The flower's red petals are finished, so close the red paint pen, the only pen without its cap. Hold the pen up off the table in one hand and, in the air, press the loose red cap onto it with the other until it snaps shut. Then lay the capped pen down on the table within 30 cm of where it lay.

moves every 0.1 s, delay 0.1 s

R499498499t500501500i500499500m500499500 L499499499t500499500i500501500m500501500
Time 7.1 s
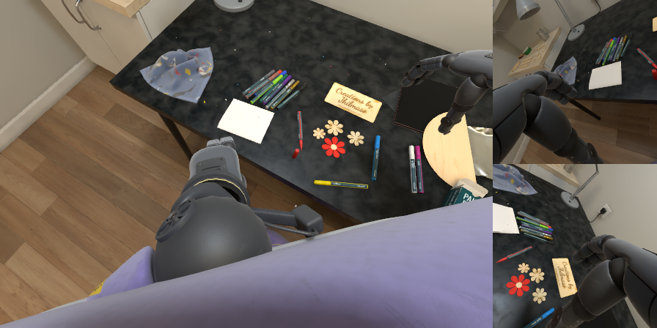C570 R578577306500600499476501597082t517489604i526592607m507592607e627515225 L493582272499600500524500403083t517511604i526408607m507408607e442543198

R497497500500498500500t500511501i500488500m500488500 L502497501500502500500t500489501i500512500m500512500
R495494503500494500500 L506494505500505500500
R492490508500487500500t500515501i500489500m500489500 L513490511500510500500t500485501i500511500m500511500
R487486513500481500500t500513500i500489500m500489500 L521486518500515500500t500487500i500511500m500511500
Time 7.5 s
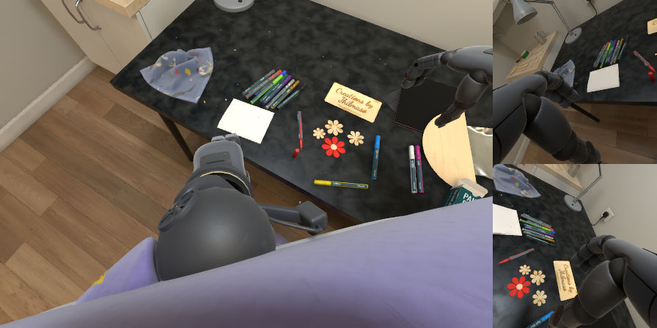C570 R576575307500600499470501595067t517499605i526582607m507582607e628514227 L495581274499600499519500402067t517501605i526418607m507418607e442542200

R484483517501477500500t500513500i500488500m500488500 L526482522500519499500t500487500i500512500m500512500
R483482518501475500500t500513500i500488500m500488500 L528480524501521499500t500488500i500512500m500512500
R483481517500474500500t500512500i500488500m500488500 L528480525501522500500t500495500i500507500m500507500
R483481517500473500500t500499500i500497500m500497500 L529479525500522500500t500497500i500505500m500505500e502485546
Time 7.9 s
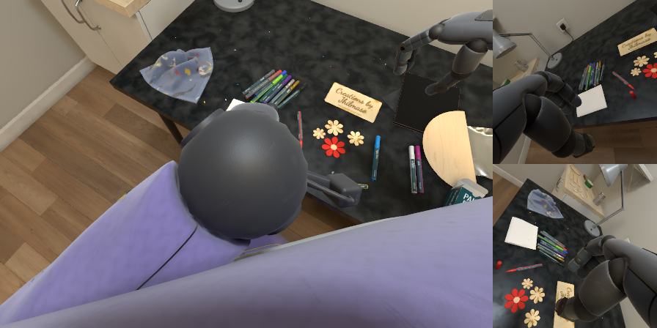C570 R570569315500600500439500579038t517514606i526568607m507568607e631507241 L506574284499600500491500400039t517487606i526432607m507432607e445540211

R483481518500474500500t501511498i500491498m500495499 L530479524500522499500t500498500i500503500m500503500e495477555
R482481518500474500500t500502500i500495500m500495500 L529480524500522499500t501489498i500509498m500505499e494470559
R481480518500473500500t500503500 L529480524500522499500t500499500i500502500m500501500e497463557
R482481517500473500500t500504500i500496499m500498500 L529480524500522500500t501486497i500511497m500506499e502458554
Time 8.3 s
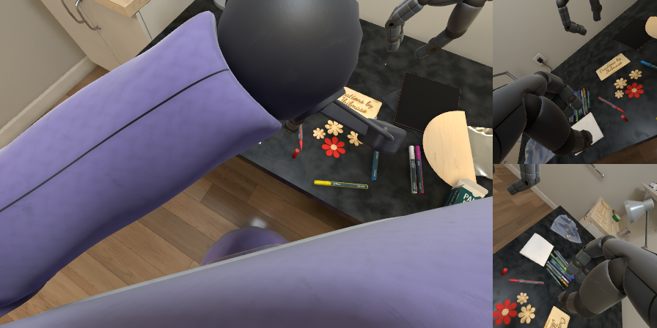C570 R563561323501600499414501550024t517521605i526561606m507561606e628504254 L519565295499600500459500409028t517480605i526437606m507437606e444531233

R483481516501474501500t502523493i500484494m500491497 L528480523500521500500t499504500i500498500m500498500e508456547
R483483515501475501500t499500500i500499500m500499500 L527482522500520499500e513457539
R486485513500480500500t499495501i500502501m500502501 L522484518500516499500e514463529
R490489509500486499500t499489503i500506502m500506502 L515488512500511499500t500504501e512472520
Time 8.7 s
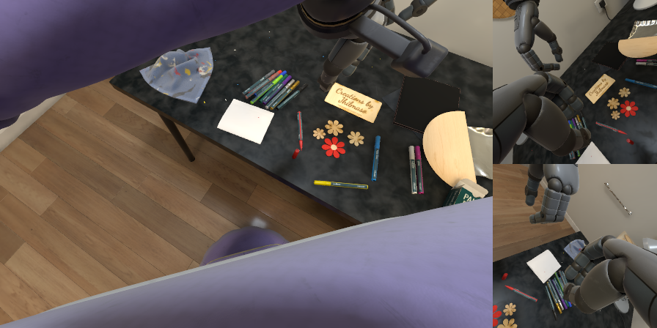C570 R556554330499600500401499515009t517530604i526554605m507554605e618506266 L531558306499600500434500425029t517481605i526437606m507437606e447513253

R494493504501492500500 L508493505500506499500e507483511
R497496500501497500500
L500498498500501500500
R500498498500500500500
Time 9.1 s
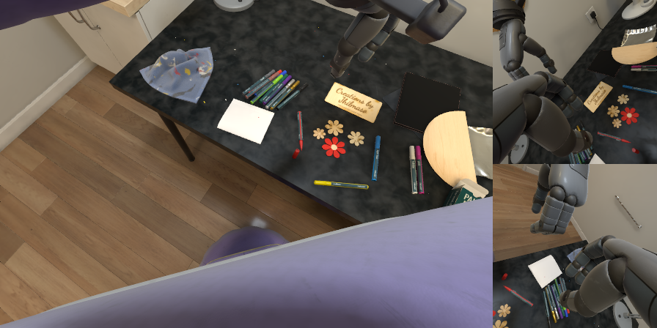C570 R554552332500600500400500505021t517522606i526559606m507559606e613506271 L534556309500600500428500431032t517484606i526436606m507436606e450505259

hold
hold
hold
hold
R498497497 L498498497
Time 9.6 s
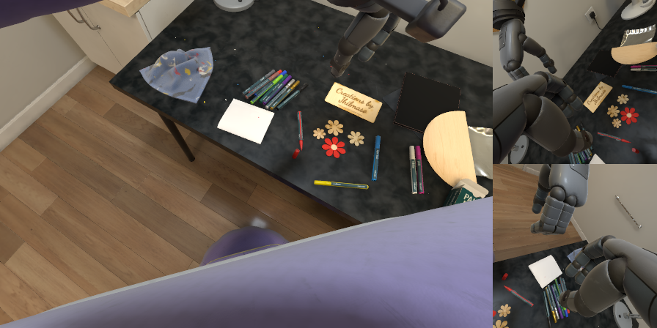C570 R554552332500600500400500505021t517522606i526559606m507559606e613506271 L534556309500600500428500431032t517484606i526436606m507436606e451505259

hold
hold
hold
L499499498
R499502498e497507500 L499502498e502508497
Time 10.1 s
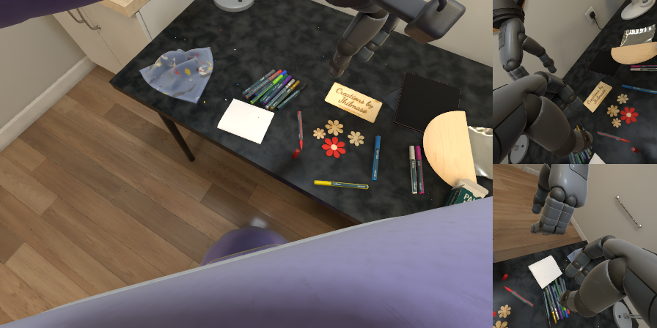C570 R554552332500600500400500505021t517522606i526559606m507559606e614506271 L534555309500600500428500431032t517484606i526436606m507436606e450505259

R499507498e496513500 L499507498e503516495
R499513498e497518500 L499512498e503521496
R499517499e498521501 L499516499e503525497
R499521499e498524501 L500521499e503528496
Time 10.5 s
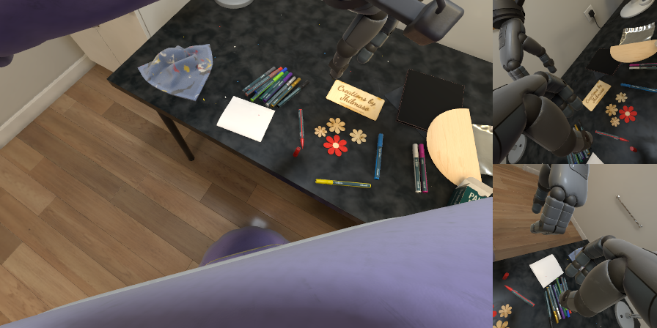C570 R554552332500600500400500505021t517522606i526559606m507559606e613506271 L533556308500600500428500431032t517484606i526436606m507436606e451506257

R499524499e497526500 L500524499e504529495
R500524498e497526500 L499524499e503528496
R500523498e498524501 L498523498e502527497
R499520499e498523501 L499521499e502525498
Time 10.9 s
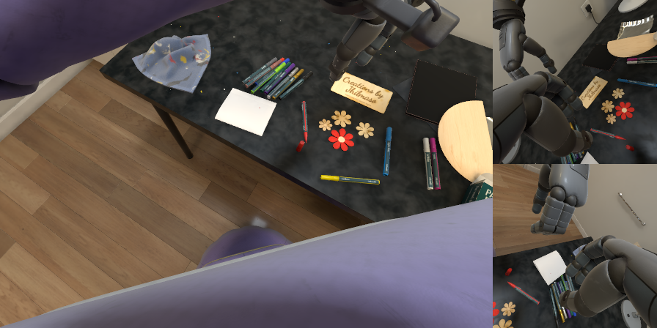C570 R554553331500600500400500505021t517522606i526559606m507559606e612507270 L534557308500600500428500431032t517484606i526436606m507436606e452509255

R499518499e498522502 L499519499e501524499
R499518498e499522502 L499519498e501524499
R499520498e499522501 L499520498e501525499
R499520499e499522502 L499519499e501524500
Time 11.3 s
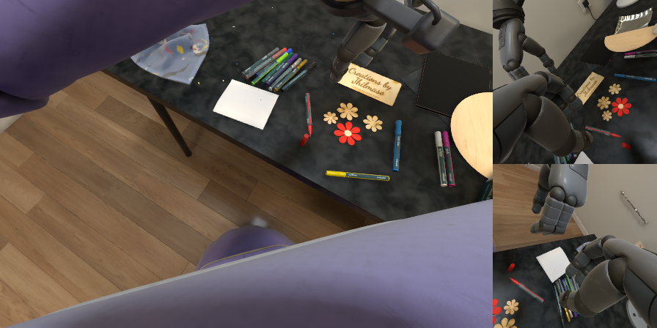C570 R554553331500600500400500505021t517522606i526559606m507559606e612508269 L534557307500600500428500431032t517484606i526436606m507436606e452511254

R499519499e499522502 L499519499e501524500
R499518499e499522502 L499519499e501524500
R500520498e499522502 L500520499e502524499
R500519499e499522502 L500519499e502524500
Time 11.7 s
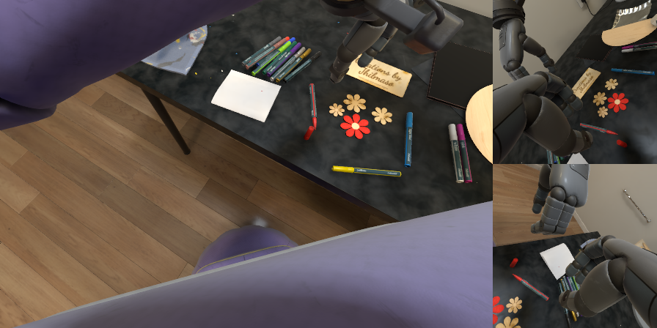C570 R554553331500600500400500505021t517522606i526559606m507559606e613508269 L534557307500600500428500431032t517484606i526436606m507436606e453512253

R500519499e499522502 L499519499e501524500
R499518498e500522502 L499518498e500524500
R499519498e500521502 L499519498e501524500
R499519499e500521502 L499519499e501524500
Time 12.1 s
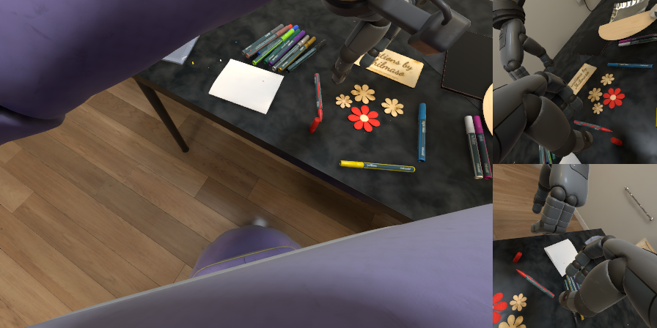C570 R554553330500600500400500505021t517522606i526559606m507559606e613508268 L534556306500600500428500431032t517484606i526436606m507436606e453514252

R500519499e500522502 L499519499e501524501
R500519499e500522502 L499519499e501525501
R499519498e500522502 L499519499e501525500
R499519498e500522502 L500519499e502525500
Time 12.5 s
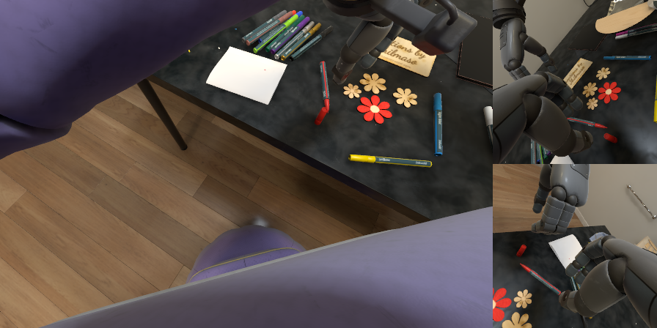C570 R555552329500600500400500505021t517522606i526559606m507559606e614507268 L534556305500600500428500431032t517484606i526436606m507436606e453515251

R499519499e500522503 L500518499e502525500
R499517499e500521503 L499517499e501525500
R499514499e501520503 L499515498e501525500
R500511499e501518503 L500511498e502522501
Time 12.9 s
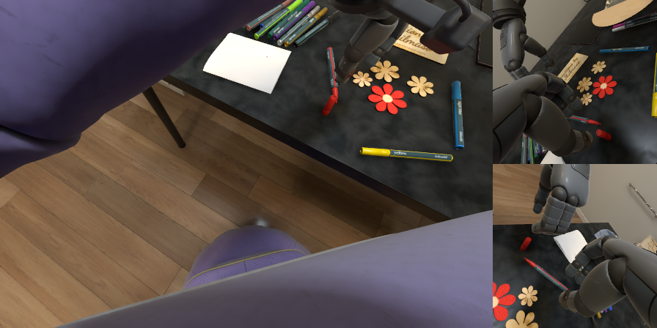C570 R555551328500600500400500505021t517522606i526559606m507559606e615507267 L534554304500600500428500431032t517484606i526436606m507436606e454516250

R500506499e500511502 L500506499e503515499
hold
R499498498 L499499498
R499499498
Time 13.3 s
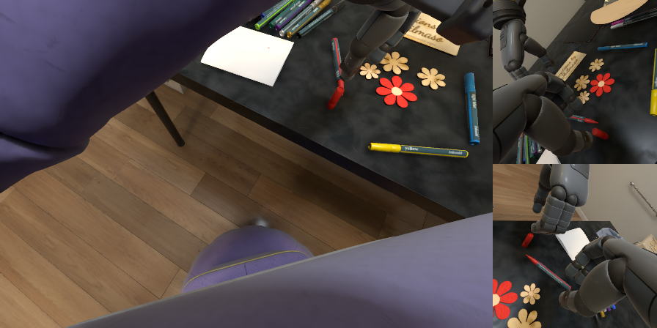C570 R555549327500600500400500505021t517522606i526559606m507559606e616508267 L535552304500600500428500431032t517484606i526436606m507436606e455519249

hold
hold
L499506500e497498503
L499513500e494496505
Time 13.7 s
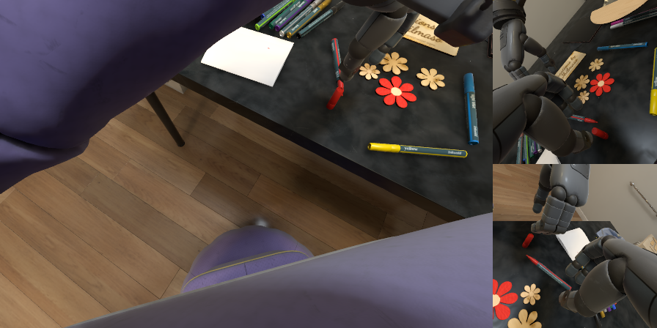C570 R555549327500600500400500505021t517522606i526559606m507559606e616508267 L535553304500600500428500431032t517484606i526436606m507436606e455519249

L498522501500499499500e493495507
L499528500e494494507
L498528500e497494506
L499524500e500495505
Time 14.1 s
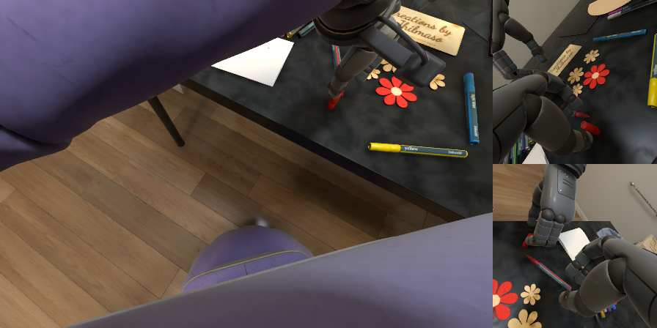C570 R555549327500600500400500505021t517522606i526559606m507559606e616508267 L534563304500600500428500430032t517484606i526436606m507436606e453517251

L499517499e501496504
L500510499e501497503
L499503499
hold
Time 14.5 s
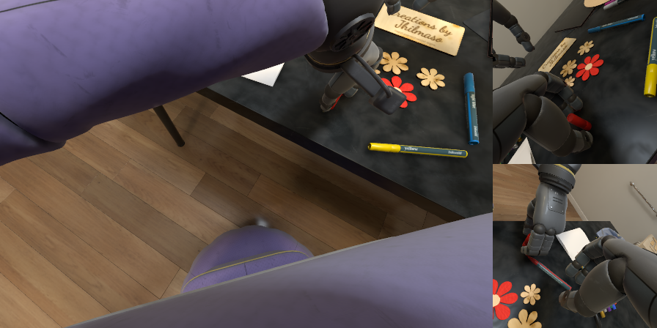C570 R555549327500600500400500505021t517522606i526559606m507559606e616508267 L534570305500600500428500430032t517484606i526436606m507436606e452515253

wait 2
Lt500494500i500504500m500504500
Le500495504
L499498498500500501500i500504500m500504500
L499497499t500495500i500504500m500504500e499493506
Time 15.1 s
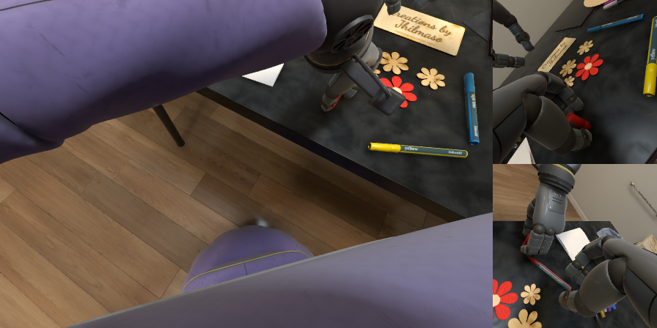C570 R555549327500600500400500505021t517522606i526559606m507559606e616508267 L534570305500600500428500430026t517480606i526439606m507439606e452514254

Lt500496500i500504500m500504500
Li500504500m500504500
Lt500497500i500504500m500504500
Lt500496500i500504500m500504500
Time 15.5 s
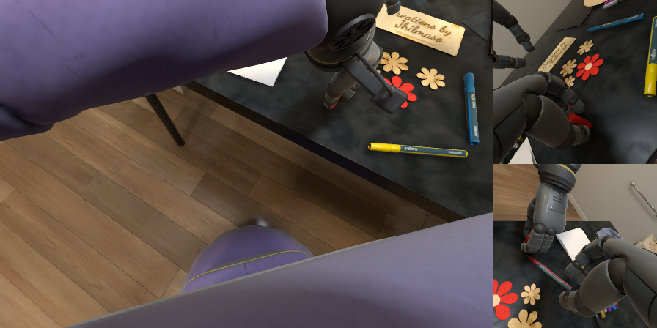C570 R555549327500600500400500505021t517522606i526559606m507559606e616508267 L534569305500600500428500430017t517476606i526443606m507443606e452513255

Lt500496500i500504500m500504500
Lt500496500i500504500m500504500
Lt500496500i500504500m500504500
Lt500495500i500504500m500504500
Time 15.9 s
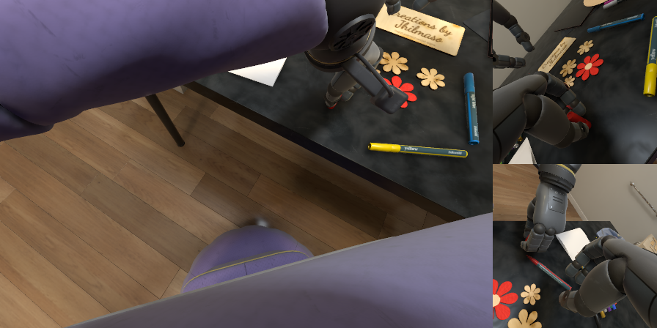C570 R555549327500600500400500505021t517522606i526559606m507559606e616508267 L534569305500600500428500430008t517471606i526448606m507448606e452513255

Lt499500500i500504500m500504500
Lt500497499i500501500m500500499
Lt501492497i500503498m500501499
Lt501486495i500506497m500502498
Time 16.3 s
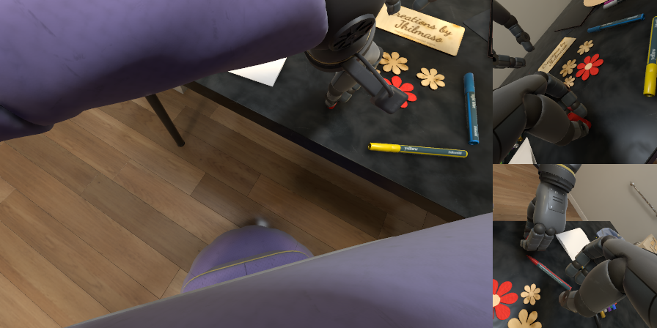C570 R555549327500600500400500505021t517522606i526559606m507559606e616508267 L534569305500600500428500430005t517471606i526451607m507451607e452513255

L499498498i500507497
L499494498i500508496m500504498
L499488499
L499476499i500508497
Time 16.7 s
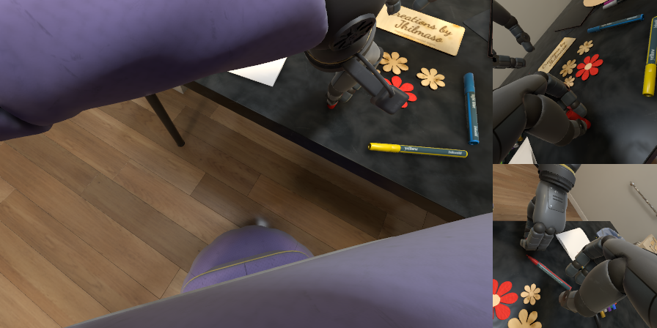C570 R555549327500600500400500505021t517522606i526559606m507559606e616508267 L534569304500600500428500430002t517468605i526451606m507451606e451513255

L498465498e490484514
L496455498e487476519
R498498499 L495450498e487473519
R493500497 L495450497500500498500e486471518
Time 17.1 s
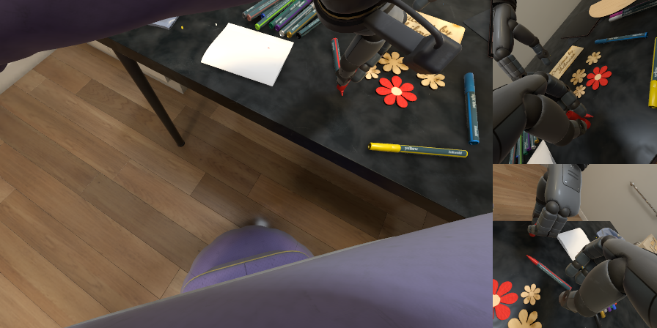C570 R555549327500600500400500505021t517522606i526559606m507559606e616508267 L533555304500600500428500430002t517468605i526451606m507451606e447507260

R485503495 L494455497499499496500e484474515
R475507493 L491468496499497490500e478487506
R467509492 L489482496498494484500e471506495
R471507493 L486494496497492478500e467523484
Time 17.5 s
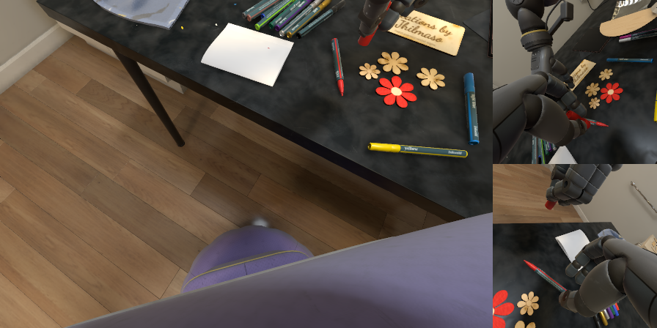C570 R549551326500600500400500505021t517522606i526559606m507559606e613510268 L531538303507600500430505429002t517468605i526451606m507451606e439497266

R482504495500500499500 L485503496497492475500e468533474
R492501497 L486506496497491473500e471536468
L487507495497491473500e476535464
L487507495498491474500e481534462
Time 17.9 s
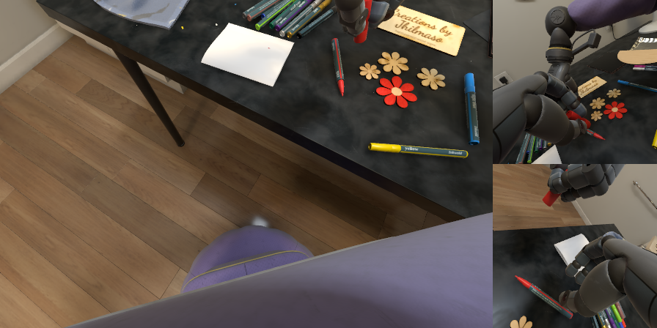C570 R541554324501600500400501505021t517522606i526559606m507559606e609513269 L527537302541591498445524420002t517468605i526451606m507451606e426509256

L486507496498491474500t502490497
L486508495497491473500
L486508495497491473500
L487508495497490474500
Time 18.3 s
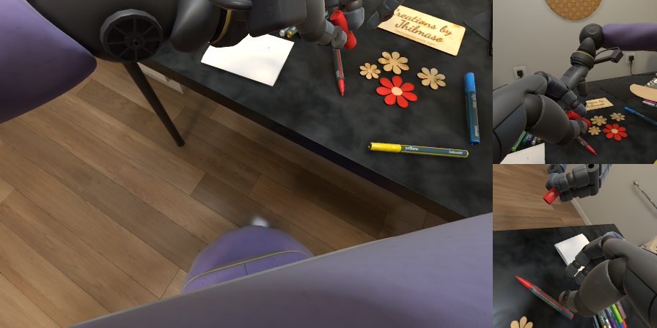C570 R541554324501600500400501505021t517522606i526559606m507559606e609513269 L522540301573568503468538413002t517468605i526451606m507451606e420523239

L487507495497490474500
L488508495498491473500
L488508496498491474500
L489508495498491474500
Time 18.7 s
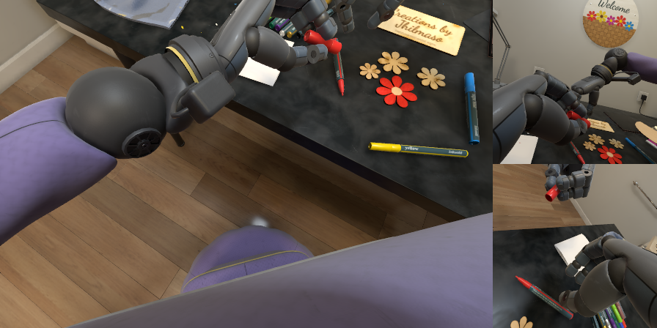C570 R541553324501600500400501505021t517522606i526559606m507559606e609513269 L517543299592536512496541409002t517468605i526451606m507451606e421532223

L490506495498492476500
L492505496498494482500
L495502497499496488500
hold
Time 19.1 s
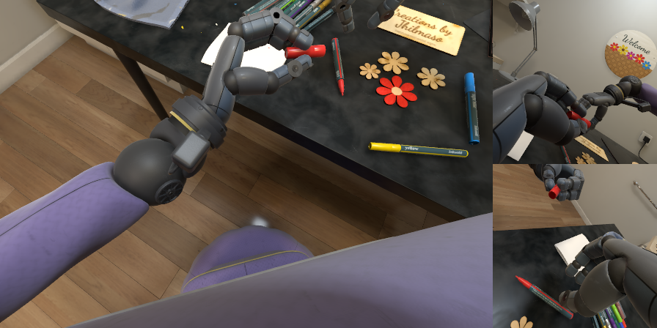C570 R541554324501600500400501505021t517522606i526559606m507559606e609513269 L513546298597505523520536409002t517468605i526451606m507451606e426536216

L499499499500499498500
hold
hold
hold
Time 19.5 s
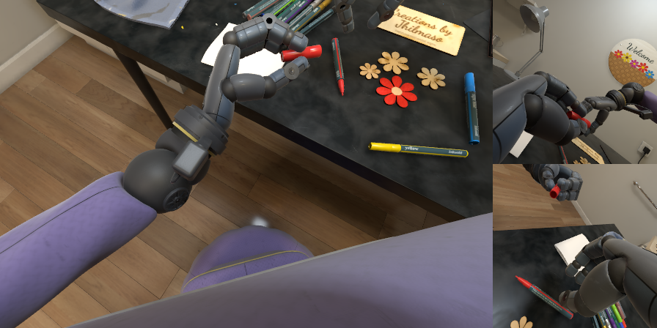C570 R541554324501600500400501505021t517522606i526559606m507559606e609513269 L512546297597500525523534409002t517468605i526451606m507451606e427536216

hold
L501498499
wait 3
R499504499
R498511498500500499500
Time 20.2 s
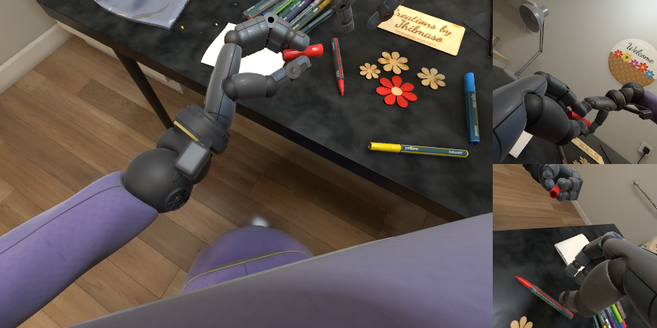C570 R541554324500600500400500505021t517522606i526559606m507559606e609513269 L513546297597500525523534409002t517468605i526451606m507451606e428536216

R498520497500501498500
R498527497500501498500
R498529497
R498526498500500499500
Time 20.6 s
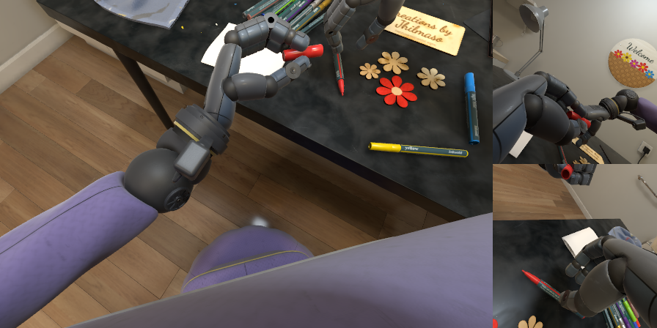C570 R540564323503600500400503505021t517522606i526559606m507559606e607515268 L513546297597500525523534409002t517468605i526451606m507451606e428536216

R499521498
R499516498
R499512499
R500508499
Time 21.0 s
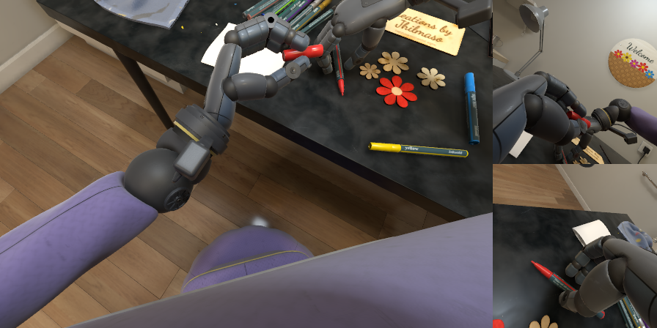C570 R540573323503600499400503505021t517522606i526559606m507559606e604518267 L513546297597500525523534409002t517468605i526451606m507451606e428536216

R501506499 L500499500
R501507500i500502501m500502501
L500499500
R502507499
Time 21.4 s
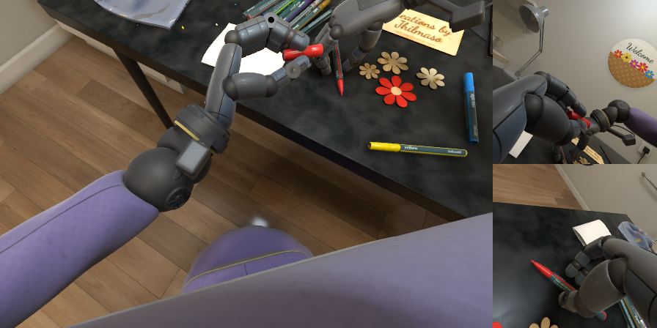C570 R540573324503600500400503505020t517521606i526557606m507557606e604519267 L513546298597500525523534409002t517468605i526451606m507451606e428536216

Ri500503502m500503502
Ri500504502
Rt499506500i500498502m500498502
R502507498500501498500i500497501m500497501
Ri500496501m500496501
Rt500506500i500495500m500495500
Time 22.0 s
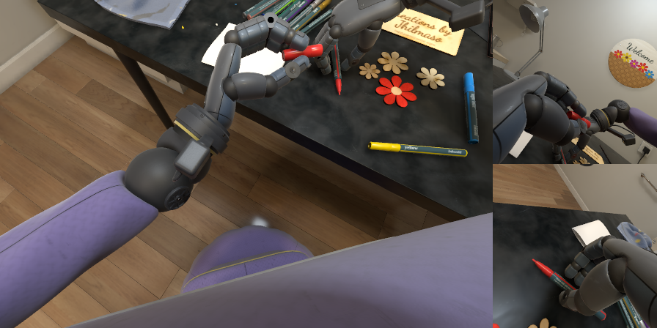C570 R539573324502600500400502506015t517524606i526555606m507555606e603519267 L513546298597500525523534409002t517468605i526451606m507451606e428536216

Rt500506500
R505507498t500506500i500495500m500495500
Rt500502499i500499500m500499500
Rt500506498i500497499m500498499
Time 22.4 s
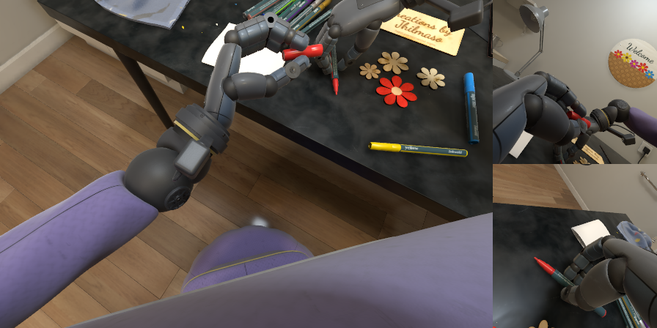C570 R539573324503600500400503506008t517528606i526552607m507552607e603519267 L513546298597500525523534409002t517468605i526451606m507451606e428536216

Rt501510496i500494497m500497498
Rt501513496i500493497
Rt501512496
Rm500496499
R503505498t501511497
R503501498
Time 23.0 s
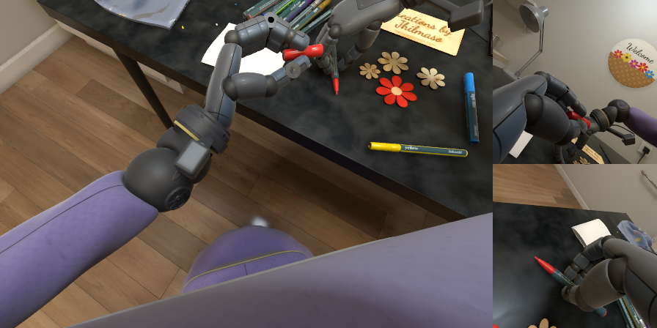C570 R539573324503600500400503506007t517530605i526552606m507552606e604519267 L513546298597500525523534409002t517468605i526451606m507451606e428536216

R503495498
R503490498
R501487499
R500491499
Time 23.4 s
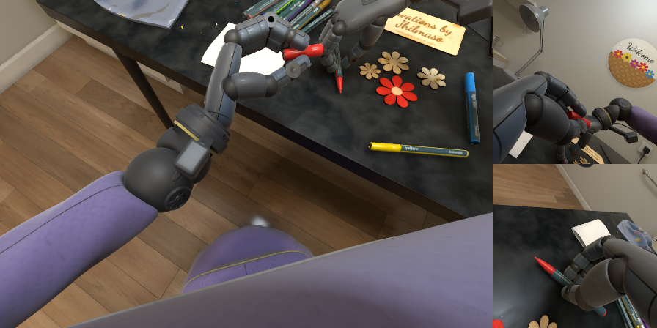C570 R540571323504600499400504506006t517530606i526552606m507552606e604518267 L513546298597500525523534409002t517468605i526451606m507451606e428536216

R499496499
hold
hold
R500495498
R500490498500502499500
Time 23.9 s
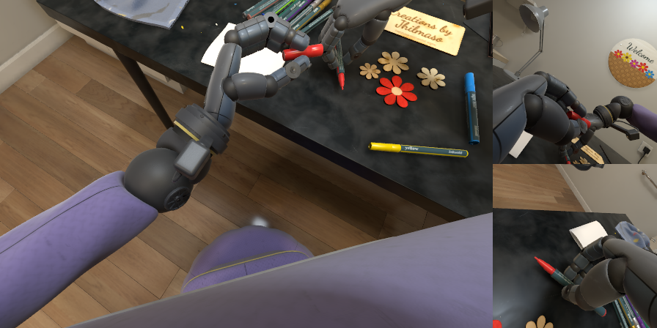C570 R540569323504600500400504506006t517530606i526552606m507552606e605517267 L513546298597500525523534409002t517468605i526451606m507451606e428536216

R501485496499507499500
R501483493499513498500
R502483490498520497500
R503483489497525497500
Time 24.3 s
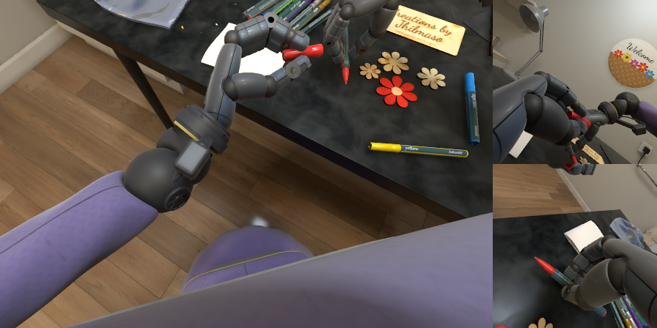C570 R541564322506600498402506516006t517530606i526552606m507552606e608516266 L513546298597500525523534409002t517468605i526451606m507451606e428536216

R504483488497526497500
R503483488497526496500
R503483488496527496500
R503484488496527497500
